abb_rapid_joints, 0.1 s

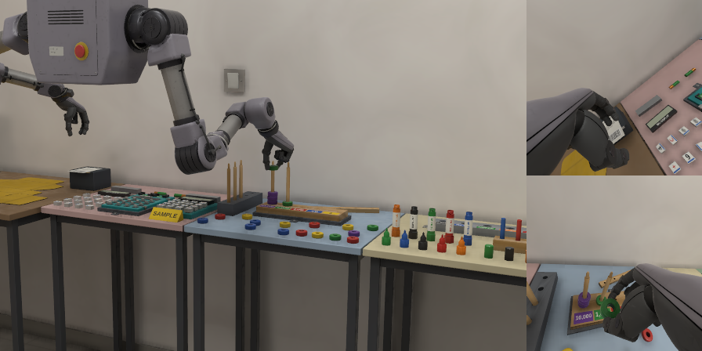R joints -1 14 115 6 -77 42, 479 -331 177, 11 27 -96, 86 -51 -4, 15, tips 14 25 124, 22 68 125, 5 43 66, -11 40 58, -27 38 54. L joints -25 76 120 40 -45 43, 439 462 243, 0 0 -100, -100 0 0, 48, tips 15 -15 124, 23 -78 125, 5 -78 125, -11 -40 66, -27 -38 59. Torso joints 531. Base. Camera -1507 -1339 526, 87 46 -17, 47 -88 1
T_ROB_R: MoveAbsJ [-1.3,14.0,115.3,6.1,-76.6,42.1], vmax, fine, tool0;
T_ROB_R: g_MoveTo 15.3;
T_ROB_R: Set_thumb [13.9,25.4,123.8];
T_ROB_R: Set_index [22.3,67.9,125.1];
T_ROB_R: Set_middle [5.0,43.4,66.0];
T_ROB_R: Set_ring [-11.5,40.3,58.0];
T_ROB_R: Set_little [-27.2,37.7,53.7];
T_ROB_L: MoveAbsJ [-25.3,76.0,120.0,40.1,-44.6,43.4], vmax, fine, tool0;
T_ROB_L: g_MoveTo 48.1;
T_ROB_L: Set_thumb [14.7,-14.8,124.1];
T_ROB_L: Set_index [23.3,-77.9,125.0];
T_ROB_L: Set_middle [5.0,-78.0,125.0];
T_ROB_L: Set_ring [-11.3,-40.3,65.9];
T_ROB_L: Set_little [-27.1,-37.9,59.2];
Set_torso [531.3];
Set_base [0.0,0.0,0.0];

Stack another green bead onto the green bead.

T_ROB_R: MoveAbsJ [4.8,19.0,112.4,16.7,-78.3,34.8], vmax, fine, tool0;
T_ROB_R: g_MoveTo 0.2;
T_ROB_R: Set_thumb [16.5,41.7,119.8];
T_ROB_R: Set_index [21.4,51.9,120.1];
T_ROB_R: Set_middle [5.0,43.4,64.5];
T_ROB_R: Set_ring [-11.4,41.0,56.5];
T_ROB_R: Set_little [-27.1,38.5,52.6];
T_ROB_L: MoveAbsJ [-25.1,75.8,120.0,40.2,-44.9,43.1], vmax, fine, tool0;
T_ROB_L: g_MoveTo 48.0;
T_ROB_L: Set_thumb [15.0,-14.6,124.0];
T_ROB_L: Set_middle [5.0,-77.8,125.1];
T_ROB_L: Set_ring [-11.4,-40.3,66.0];
T_ROB_L: Set_little [-27.2,-37.8,59.3];
Set_base [0.1,0.1,0.0];
